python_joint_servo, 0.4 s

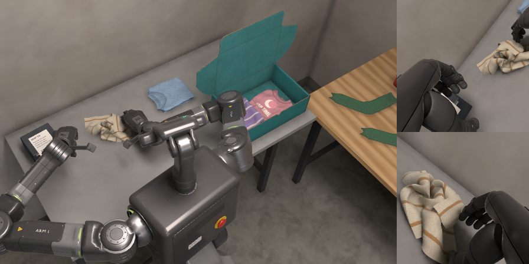R joints 62 43 -87 113 1 -74 90, 530 -153 28, 39 -3 -92, 92 -8 39, 51, tips 15 14 124, 21 79 125, 4 79 125, -12 79 122, -27 81 109. L joints 96 50 -96 116 58 -46 45, 499 98 165, 17 -12 -98, -80 56 -21, 50, tips 15 -14 124, 21 -79 125, 4 -79 125, -12 -80 121, -28 -81 109. Torso joints 285. Base. Camera -494 441 1560, 43 -42 -80, -66 -75 3
right.servo_j([1.089, 0.746, -1.525, 1.965, 0.022, -1.293, 1.578])
right.gripper.move(0.051)
right.move_thumb(0.015, 0.014, 0.124)
right.move_index(0.021, 0.079, 0.125)
right.move_middle(0.004, 0.079, 0.125)
right.move_ring(-0.012, 0.079, 0.122)
right.move_little(-0.027, 0.081, 0.109)
left.servo_j([1.677, 0.867, -1.674, 2.025, 1.016, -0.807, 0.791])
left.gripper.move(0.050)
left.move_thumb(0.015, -0.014, 0.124)
left.move_index(0.021, -0.079, 0.125)
left.move_middle(0.004, -0.079, 0.125)
left.move_ring(-0.012, -0.080, 0.121)
left.move_little(-0.028, -0.081, 0.109)
torso.move(0.285)
base.move(0.000, 0.000, 0.000)

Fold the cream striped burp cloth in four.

right.servo_j([1.094, 0.793, -1.561, 2.037, 0.009, -1.298, 1.590])
right.gripper.move(0.057)
right.move_thumb(0.014, 0.007, 0.125)
right.move_ring(-0.012, 0.080, 0.122)
right.move_little(-0.027, 0.082, 0.109)
left.servo_j([1.611, 0.668, -1.685, 1.796, 0.901, -0.687, 0.819])
left.move_index(0.021, -0.080, 0.125)
left.move_little(-0.028, -0.082, 0.109)
torso.move(0.283)
